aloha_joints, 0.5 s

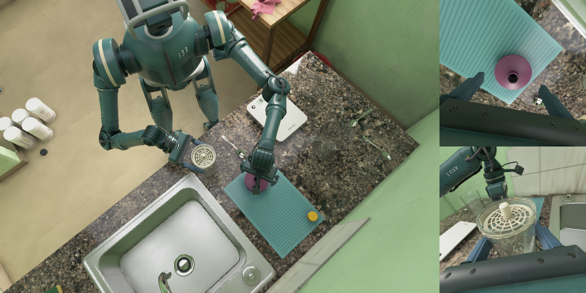R joints 40 21 -38 120 -139 57 10, 495 32 1054, 59 76 -27, 79 -61 -1, 78. L joints 85 26 -68 62 -104 104 -9, 595 207 990, 2 0 -100, -66 -75 -2, 110. Torso joints 364. Base. Camera 819 43 2074, -33 5 -94, 27 96 -4
[1.490, 0.460, -1.191, 1.085, -1.817, 1.819, -0.150, 1.00, 0.695, 0.365, -0.661, 2.095, -2.420, 0.996, 0.172, 0.71, 0.364, 0.000, 0.000, 0.000]

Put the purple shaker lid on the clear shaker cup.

[1.478, 0.451, -1.208, 1.076, -1.829, 1.815, -0.152, 1.00, 0.696, 0.366, -0.661, 2.095, -2.419, 0.995, 0.172, 0.59, 0.364, 0.000, 0.000, 0.000]
